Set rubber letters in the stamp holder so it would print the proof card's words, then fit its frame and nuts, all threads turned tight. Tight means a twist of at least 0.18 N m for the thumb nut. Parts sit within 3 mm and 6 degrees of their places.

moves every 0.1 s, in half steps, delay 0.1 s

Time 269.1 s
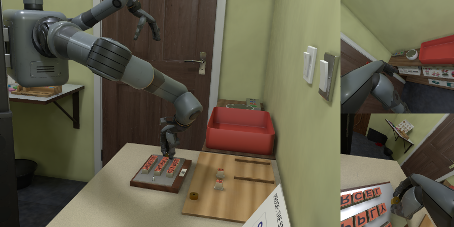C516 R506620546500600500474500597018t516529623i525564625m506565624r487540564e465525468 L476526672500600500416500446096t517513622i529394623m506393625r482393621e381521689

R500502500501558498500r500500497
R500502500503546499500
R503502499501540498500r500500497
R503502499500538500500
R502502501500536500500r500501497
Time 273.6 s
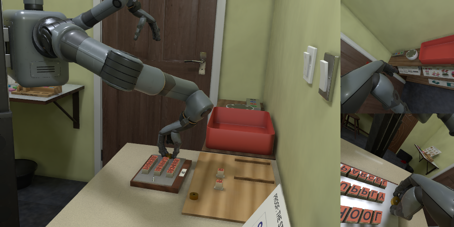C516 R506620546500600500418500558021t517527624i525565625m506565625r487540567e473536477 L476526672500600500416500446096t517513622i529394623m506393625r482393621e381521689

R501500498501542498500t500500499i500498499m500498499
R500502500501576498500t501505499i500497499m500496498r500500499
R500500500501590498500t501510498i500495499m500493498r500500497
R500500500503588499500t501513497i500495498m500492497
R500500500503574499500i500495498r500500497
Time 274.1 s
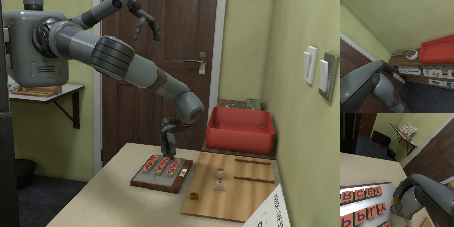C516 R506620546501600500469501595018t516528623i525562624m506564625r487540564e467525469 L476526672500600500416500446096t517513622i529394623m506393625r482393621e381521689

R500500500500560500500t502512497i500494499m500491497r500500497
R500500500500548500500t503512497r500500497
R498500499503536499500t502509498i500496499m500493498
R498500499503522499500t501503499i500499499m500498499r500500501
R500500500500506500500t501500500i500502500m500500499r500500502
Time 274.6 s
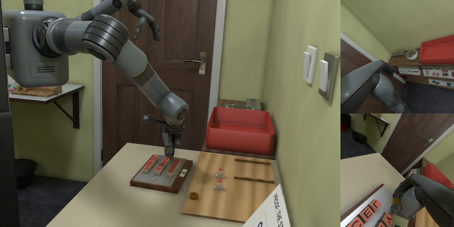C516 R506620546500600500508500600018t516528623i525561624m506565625r487540561e464515467 L476527672500600500416500446096t517513622i529394623m506393625r482393621e381521689

R500500500498486499500t500499500i500503500m500501500
R500498500500468500500t500498500i500503500m500501500
R500498500500448500500t500498500i500503500m500502500e511536506
R500498500499434502500t500495500i501506500m500506499r500500501
R502498501499414502500i501506500r500500502
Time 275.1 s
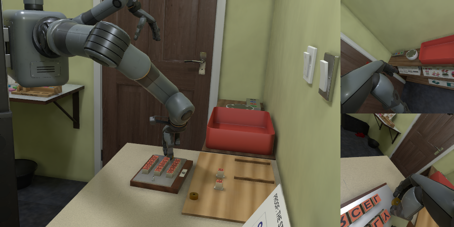C516 R506620546501600500473500596025t516525623i525566624m506568625r487540563e466523468 L476526672500600500416500446096t517513622i529394623m506393625r482393621e381521689

R502500501499396502500t501497500r500500503e537572541
R502500501497388501500m500501500
R502500501497386501500t501500500i500501500r500500502
R502500501497386501500
R502498501496392499500
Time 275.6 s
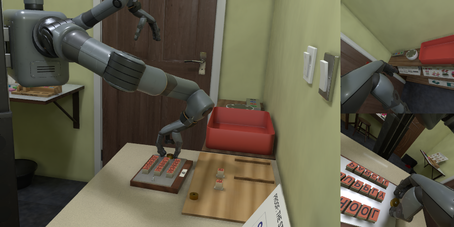C516 R506620546500600501403500525032t517522623i526570624m506572624r487540566e477540483 L476527672500600500416500446096t517513622i529394623m506393625r482393621e381521689

R502498501496434499500
hold
R501500498498496499500
hold
hold
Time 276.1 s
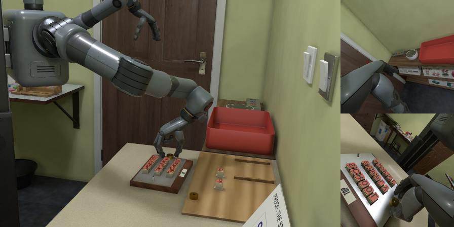C516 R507620546500600500400500495032t517522623i526571624m506572624r487540567e479542487 L476526672500600500416500446096t517513622i529394623m506393625r482393621e381521689

R503500499500502500500t500502500i500499500m500498500
R505502498500504500500t500505500i500496500m500495500
R503502497
R501500498500502500500t500504500i500496500m500495500
R501500498500504500500t500503500i500496500m500495500
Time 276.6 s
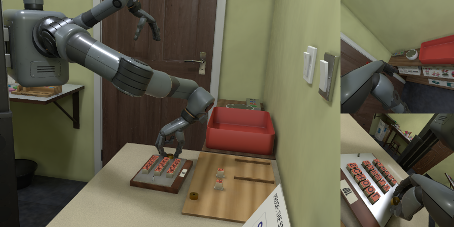C516 R507620545500600500400500497023t517527623i525567624m506567624r487540567e479542487 L476527672500600500416500446096t517513622i529394623m506393625r482393621e381521689

R500500500500510500500t500503500m500495500
R498500499500540500500t500499500i500496500m500501500e492484480
R496500499500572500500t500501500i500501500m500499499
R494500498500586500500t501506499i500499500m500497499r500500499
R494500500503588499500t501511497i500497499m500494498r500500497
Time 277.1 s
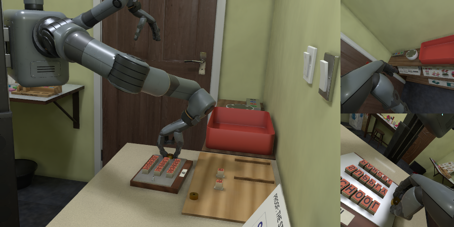C516 R507620545500600499410500543021t517527624i525564624m506565624r487540566e475538480 L476527672500600500416500446096t517513622i529394623m506393625r482393621e381521689

R494500500503588499500t501514497i500495499m500493498
R494498500502584501500t501510497i500497499m500495498
R496498501502554501500t501502500i500501500m500498500r500500501
R497500501501514498500t501498501i500503501m500501500r500500502
R499498502500466500500t501497501i500504501e516512516
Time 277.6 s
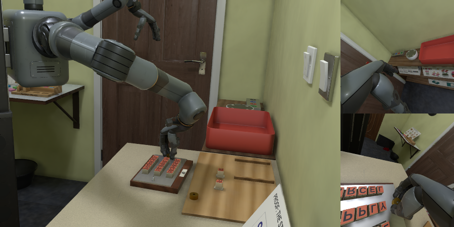C516 R506620545500600500447500585020t516527624i525563624m506565625r487540565e469530471 L476526672500600500416500446096t517513622i529394623m506393625r482393621e381521689

R502498501500426500500t500497500i500504500m500502499
R504498501500408500500t500497500i500504500m500503500
R504500501497404501500t500496499i500504500m500504500
R504498501497404501500i500504500m500504500
R502498501497412501500t500499500r500500501
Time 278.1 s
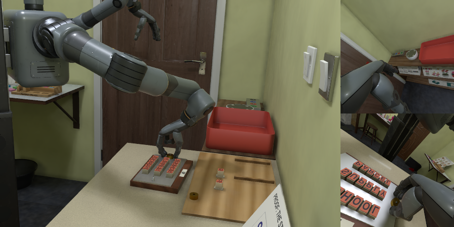C516 R507620545500600500402500520030t517522623i526569625m506570625r487540566e477540483 L476527672500600500416500446096t517513622i529394623m506393625r482393621e381521689

R502498501498446499500
R500500500500480500500i500501500
hold
hold
R502500501498500499500
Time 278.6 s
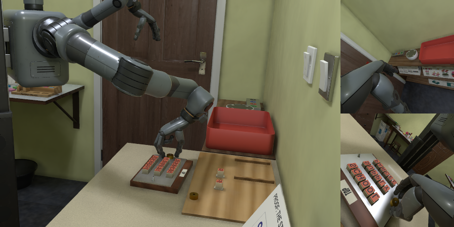C516 R507620545500600500400500496032t517523624i526571624m506571624r487540567e479542487 L476526672500600500416500446096t517513622i529394623m506393625r482393621e381521689

R504500501t500504500i500498500m500497500
Rt500506500i500496500m500495500
Rt500506500
R501500498t500505500i500496500m500495500
Rt500501500i500496500m500495500
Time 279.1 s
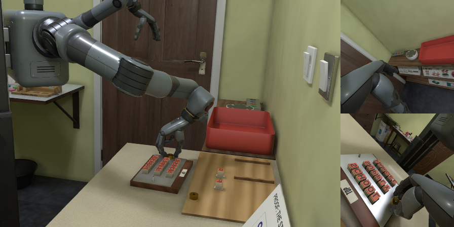C516 R508620545500600500400500496022t516528624i525567624m506566625r487540567e479542487 L476527672500600500416500446096t517513622i529394623m506393625r482393621e381521689

Ri500496500m500499500
Ri500496500m500500499
Rt501510497i500498499m500495498
Rt503524492i499491497m500488496r500500497
Rt504531488i499487495m500485494
Rt503529489m500485494r500500497
Rr500500497
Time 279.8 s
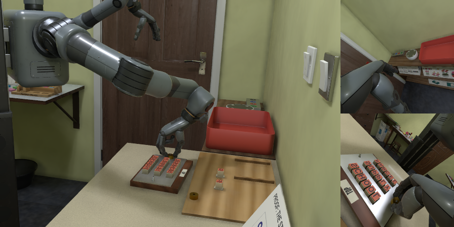C516 R508620545500600499400500496017t517531623i525563624m506565625r487540564e479542487 L476527672500600500416500446096t517513622i529394623m506393625r482393621e381521689

Rt503527489r500500497
Rr500500497
Rr500500497
R497502501
R497506501r500501497
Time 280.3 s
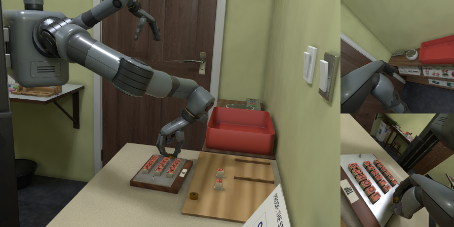C516 R508620545500600500400500496016t517531623i525563624m506565625r487541559e479542487 L476527672500600500416500446096t517513622i529394623m506393625r482393621e381521689

R497510501t503529488i499487496m500484493
R498512499500504500500t504533486i499485495m500482492
R498512499500522500500t504536483i499483494m500481491r500501499
R498510499500540500500t505538482m500480491e491490482
R496510499500548500500r500501499
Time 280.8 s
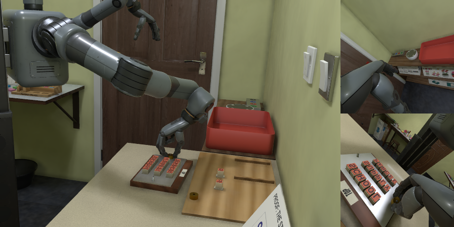C516 R508620545501600499400501507016t515531623i525562624m506564624r487542557e478541485 L476527672500600500416500446096t517513622i529394623m506393625r482393621e381521689

R496510499500548500500
R497510501502530501500
hold
R499510502500502500500t510538481
hold
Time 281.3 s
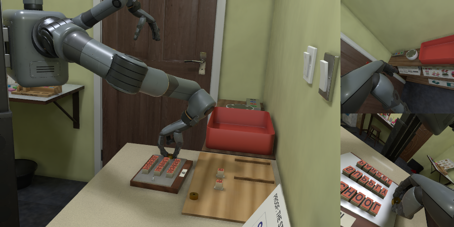C516 R507620545500600500406500533016t513531623i525562624m506564624r486543556e476539482 L476526672500600500416500446096t517513622i529394623m506393625r482393621e381521689

R497510501500504500500
R497510501500522500500
R496510501500542500500
R496510501500550500500
R496510501502548501500
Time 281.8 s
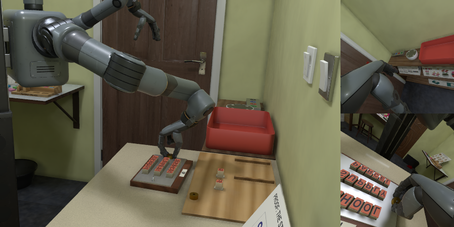C516 R507620545501600499414501552016t514531623i525562624m506564624r486543556e473537477 L476526672500600500416500446096t517513622i529394623m506393625r482393621e381521689

R497510501502530501500
hold
Rt512538482
hold
R497510501499504502500
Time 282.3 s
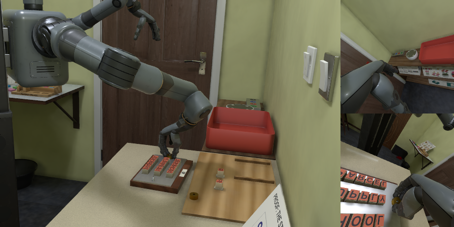C516 R507620545501600500425500566016t513531623i525561624m506564624r486543556e472535475 L476526672500600500416500446096t517513622i529394623m506393625r482393621e381521689

R497510501499514502500
R496510501500526500500
R496510501500532500500
R496510501500530500500
R497510501500520500500
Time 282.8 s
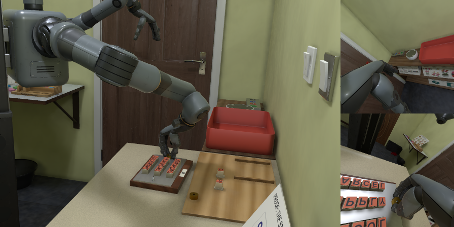C516 R507620545500600500438500578016t514531623i525561624m506564624r486543556e469532472 L476526672500600500416500446096t517513622i529394623m506393625r482393621e381521689

Rt512539481
hold
hold
R496510499499510502500
R496510499499518502500
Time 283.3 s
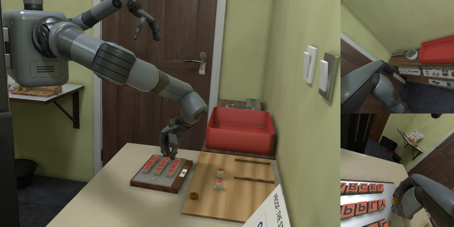C516 R507620545501600500443500582016t514530623i525561623m506564624r486543556e469531471 L476526672500600500416500446096t517513622i529394623m506393625r482393621e381521689

hold
R497510501500506500500
hold
hold
R500504500t504529488i499490496m500485493
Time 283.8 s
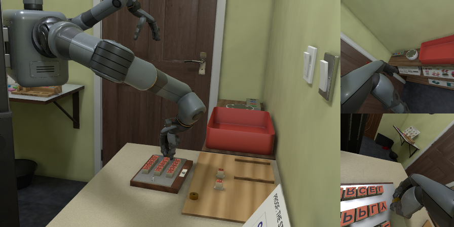C516 R506620545501600500449501586013t520532623i525559623m506564624r486543556e468530471 L476526672500600500416500446096t517513622i529394623m506393625r482393621e381521689

R498500499500500500500t501510497i500497499m500495498
Rt499499500i500501500m500501500
R500498500t499499500i500502500
Rt499499500i500502500m500502500
R500498500t500499500i500502500m500502500
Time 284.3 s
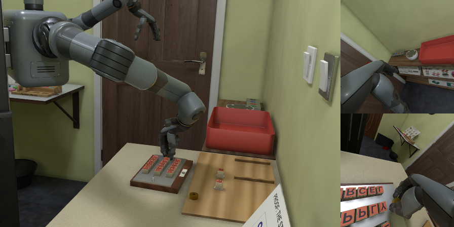C516 R506620545500600500448500586018t520529624i525561623m506566624r486543556e468530470 L476526672500600500416500446096t517513622i529394623m506393625r482393621e381521689

Rt499494500i501506501m500505500r500499502
R500496500t498491500i501508501m500507500r500499505
Rt498493500m500504500r500497506
Rt498498500i500504501m500501500r500498506
Rr500499505
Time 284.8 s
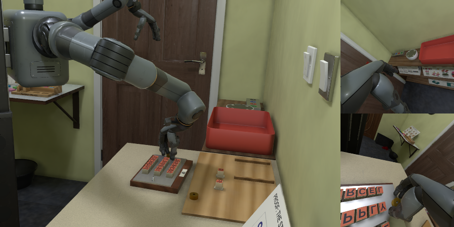C516 R506619545501600500449501586034t518521624i526570624m506572624r487540562e468529470 L476526672500600500416500446096t517513622i529394623m506393625r482393621e381521689

Ri500501500r500500504
Ri500501500
Re494516498
R499500502e485538495
Re477548492
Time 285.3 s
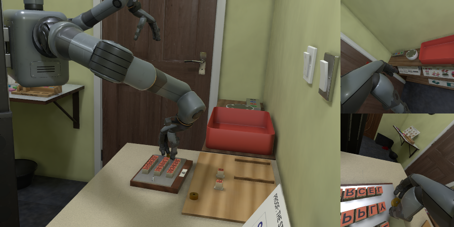C516 R506619545501600500449500586033t517522624i526571625m506572624r487540566e466533469 L476527672500600500416500446096t517513622i529394623m506393625r482393621e381521689

Re474556495
Rr500500501e471564498
R500502500498500499500e469568504
Re469570510
Re469566515
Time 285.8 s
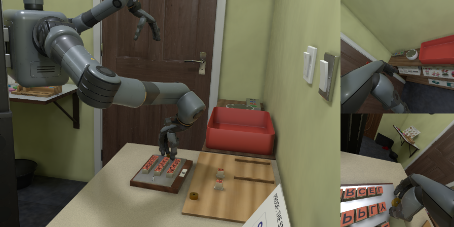C516 R506620545501600499449501586033t517522624i526571625m506572624r487540567e458550470 L476526672500600500416500446096t517513622i529394623m506393625r482393621e381521689

hold
hold
hold
R500490500
R498480499
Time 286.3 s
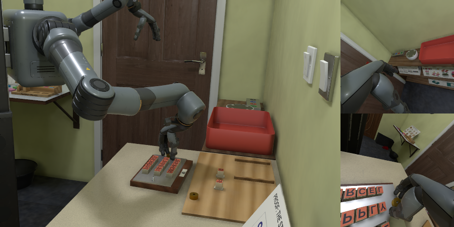C516 R506619545501600499449501586033t517522624i526571625m506572624r487540567e456554470 L476527672500600500416500446096t517513622i529394623m506393625r482393621e381521689

R498474499
R501472498
R507476481
R510482459t500498500i500502500m500502500
R520486431
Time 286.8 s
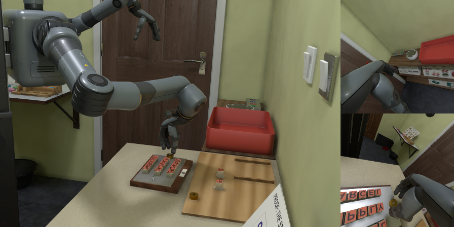C516 R507612541501600499449501586034t517522624i526572625m506572624r487540567e455551468 L476527672500600500416500446096t517513622i529394623m506393625r482393621e381521689

R529488406501498503500
R532492397
R532498399
R531502401
R532504399500498500500
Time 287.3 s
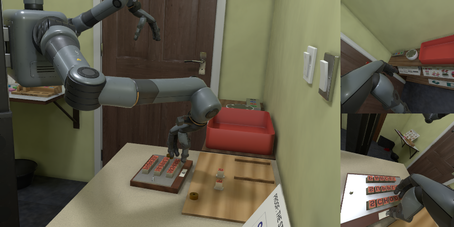C516 R516611513500600500448500585037t517520624i526573625m506574624r487540567e452546464 L476527672500600500416500446096t517513622i529394623m506393625r482393621e381521689

R530508398
R532510399
R531514401497498501500
R528518408
R520518431
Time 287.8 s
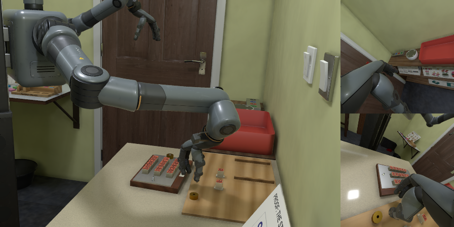C516 R525614486500600501446499584037t517520624i526573625m506574624r487540567e457546467 L476527672500600500416500446096t517513622i529394623m506393625r482393621e381521689

R514518456
R507510479
hold
R500500500
hold
hold
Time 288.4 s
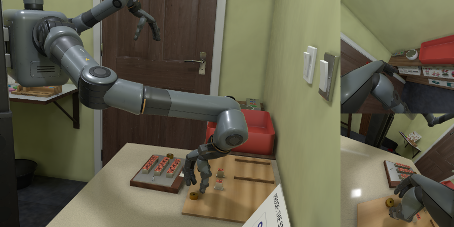C516 R526617480500600500446500584037t517520624i526573625m506574624r487540567e459547469 L476527672500600500416500446096t517513622i529394623m506393625r482393621e381521689

R497504501
R496508501
R494510500
R494510500
R494510500
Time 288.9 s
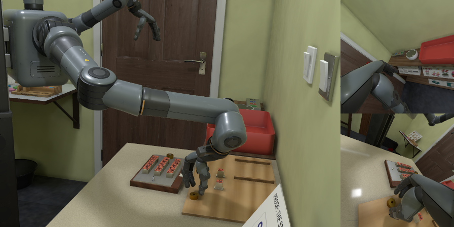C516 R525619480500600500446500584037t517520624i526573625m506574624r487540567e458548469 L476527672500600500416500446096t517513622i529394623m506393625r482393621e381521689

R496510499
R498510499
R500510500
R500512500
R500512500
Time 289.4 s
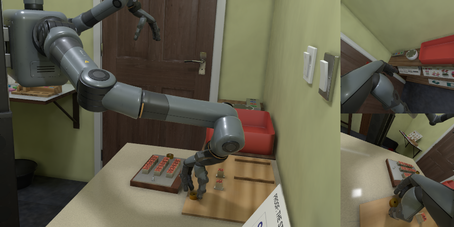C516 R525622480500600500446500584037t517520624i526573625m506574624r487540567e459549469 L476527672500600500416500446096t517513622i529394623m506393625r482393621e381521689

R500510500
R500510500
R500510500
R499512502
R500500500
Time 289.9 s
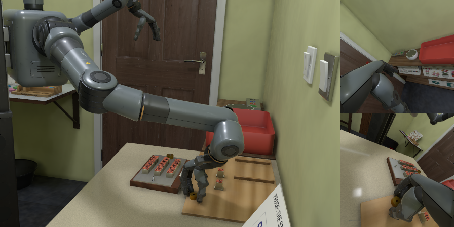C516 R525624480500600499446500584037t517520624i526573625m506573624r487540567e459550470 L476526672500600500416500446096t517513622i529394623m506393625r482393621e381521689

hold
hold
hold
Rt499500500
hold
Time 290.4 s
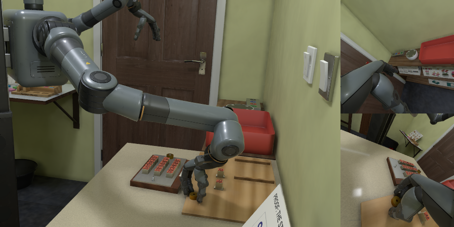C516 R525624480500600500446500584037t517520624i526574625m506573624r487540567e459550470 L476527672500600500416500446096t517513622i529394623m506393625r482393621e381521689

Rt499504500i500496500m500497500
Rt500505500i499494500m500495500
Rt500505500i500499500
R500500500501500498500t500505500m500495500
R500500500t500504500m500495500
Rt500504500m500495500
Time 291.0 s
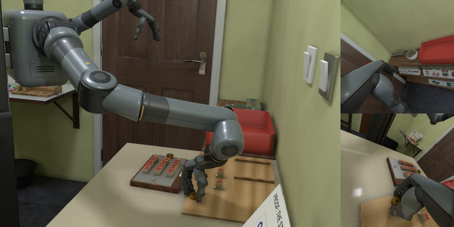C516 R525624480500600500446500584028t517526624i526572625m506567624r487540567e459550470 L476527672500600500416500446096t517513622i529394623m506393625r482393621e381521689

Rt500504500m500495500
Rt500500499i500499500m500499500
Rt501506498i500496499m500498499r500500499
Rt501512497i499493499m500495498r500500497
R500498500t501515496i499492498m500493497
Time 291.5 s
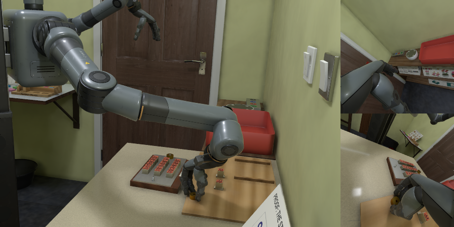C516 R525624480501600500446500584022t517529623i526570624m506565625r487540566e459550470 L476527672500600500416500446096t517513622i529394623m506393625r482393621e381521689

R500490500m500492497r500500497
R500480500i500495499m500491497r500500497
R498464499m500491496r500500497
R493454502500496500500r500500497
R478460513500480500500r500500497
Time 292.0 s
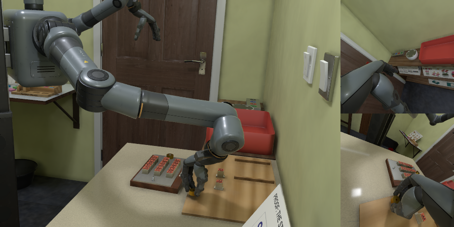C516 R525618480501600500446500584018t518531623i525566624m506564624r487540561e457547467 L476527672500600500416500446096t517513622i529394623m506393625r482393621e381521689

R457470525499462502500
R430476541500438500500t500512497r500501498e472466471
R408480555500418500500e473444467
R403490559499414502500e482444474
R408500555499420502500m500492497r500501499e496446486
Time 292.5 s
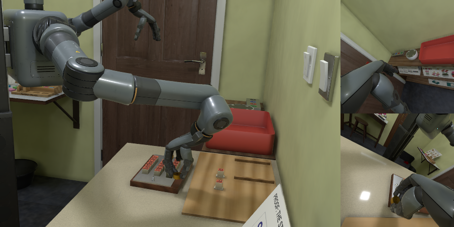C516 R507611490501600500410501544018t518531623i525566624m506564624r487541558e450536460 L476526672499600500416500446096t517513622i529394623m506393625r482393621e381521689

R433508540501440503500e499458491
R457512525501462503500
R480508510t499512496r500501499
R495502502500496500500
hold
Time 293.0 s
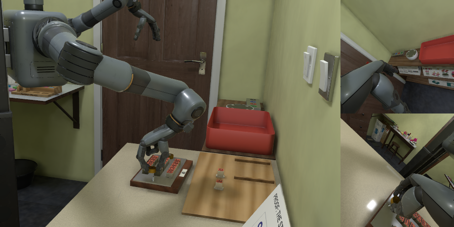C516 R494612498500600500400500506018t517531623i525566624m506564624r487542557e450530459 L476527672500600500416500446096t517513622i529394623m506393625r482393621e381521689

R502498501502500501500
hold
R500500500
hold
R500504500
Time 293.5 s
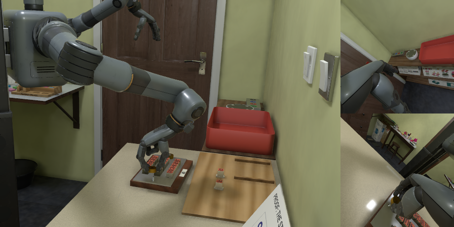C516 R494612498500600501400500506018t517531623i525566624m506564624r486543557e450531459 L476527672500600500416500446096t517513622i529394623m506393625r482393621e381521689

R504508501499500502500
R504510499
R504512499499500502500
R504512501
R504510501
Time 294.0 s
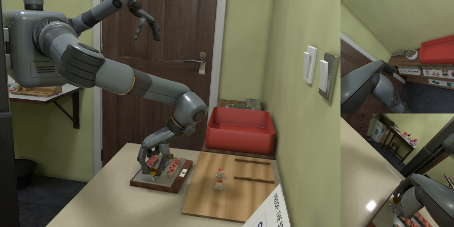C516 R495615498499600500400499506018t517531623i525566624m506564624r486543557e452533460 L476527672500600500416500446096t517513622i529394623m506393625r482393621e381521689

R500510500
R500510500500500500500
R500510500
R500510500
R500510500
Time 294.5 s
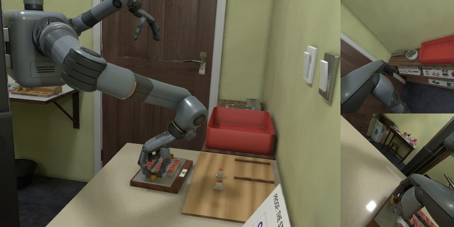C516 R495618498498600500400498506018t517531623i525566624m506564624r486543557e452535461 L476527672500600500416500446096t517513622i529394623m506393625r482393621e381521689

R500510500
R500508500
R500500500
hold
R500500500
